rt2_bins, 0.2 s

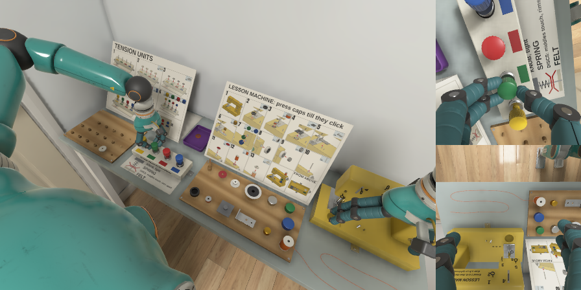R 356 -466 245, 0 0 -100, 0 100 0, 126, tips 0 -75 146, 12 74 147, -12 74 147. L 440 180 69, 0 0 -100, -93 38 0, 15, tips 0 18 144, 12 -16 147, -12 -13 146. Base. Camera 78 -225 656, 61 25 -75, 44 -90 6

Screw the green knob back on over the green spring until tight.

0 128 128 128 128 128 128 0 128 128 128 128 128 128 128 128 128 128 128 128 128 128 68 255 128 128 128 128 129 127 128 128 127 128 128 128
